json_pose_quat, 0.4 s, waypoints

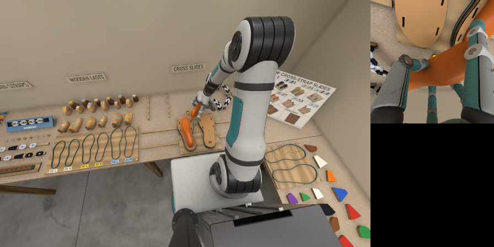R 545 -6 116, 13 17 -98, 62 76 21, 44, tips 0 -26 147, 100 -33 140, 18 26 146, -18 25 146, -89 -30 145. Base. Camera 8 177 862, 49 -7 -87, -15 -99 0
{"arm": {"position": [0.545, -0.006, 0.116], "rotation": [0.034, 0.332, 0.937, 0.101], "gripper": 0.044, "thumb": [0.000, -0.026, 0.147], "index": [0.100, -0.033, 0.140], "middle": [0.018, 0.026, 0.146], "ring": [-0.018, 0.025, 0.146], "little": [-0.089, -0.030, 0.145]}, "base": [0.000, 0.000, 0.000]}

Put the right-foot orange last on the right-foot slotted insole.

{"arm": {"position": [0.446, -0.031, 0.095], "rotation": [0.008, 0.102, 0.987, 0.127], "gripper": 0.029, "thumb": [-0.001, -0.008, 0.137], "middle": [0.022, 0.019, 0.144], "ring": [-0.017, 0.007, 0.139], "little": [-0.089, -0.029, 0.145]}}
